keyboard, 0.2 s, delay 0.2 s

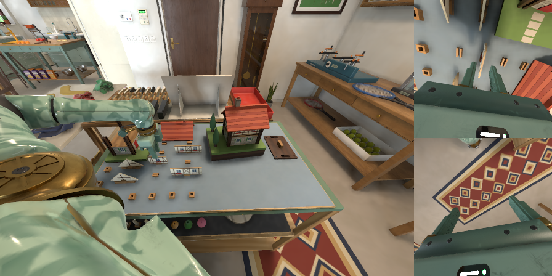R 476 292 -274, 1 100 0, 35 0 94, 110. L -223 449 404, 0 100 1, -3 -1 100, 30. Base. Head 39 42. Camera 536, 0 67 74, 100 0 0

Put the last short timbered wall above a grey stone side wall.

L> f10 s1 x7
